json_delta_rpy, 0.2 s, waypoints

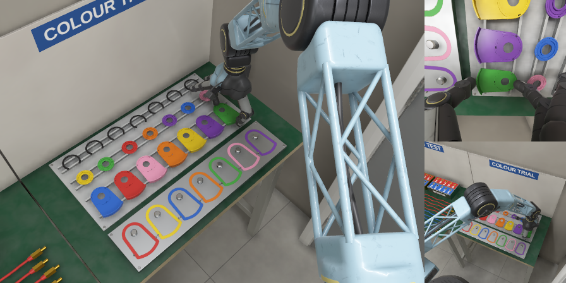R 760 -365 22, 2 0 -100, 99 13 2, 79, tips 0 -53 176, 30 125 157, 0 49 177, -30 125 157. Camera 186 172 951, 44 -38 -81, -58 -81 6

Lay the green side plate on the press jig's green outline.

{"arm": {"position": {"x": 0.2, "y": -0.2, "z": -0.8}, "grip": 0.41, "thumb": {"thumb_x": 0.0, "thumb_y": -2.0, "thumb_z": 0.0}, "index": {"index_x": 0.0, "index_y": -0.2, "index_z": -0.7}, "middle": {"middle_x": 0.0, "middle_y": -5.0, "middle_z": -2.0}, "ring": {"ring_x": 0.0, "ring_y": -0.2, "ring_z": -0.7}}}
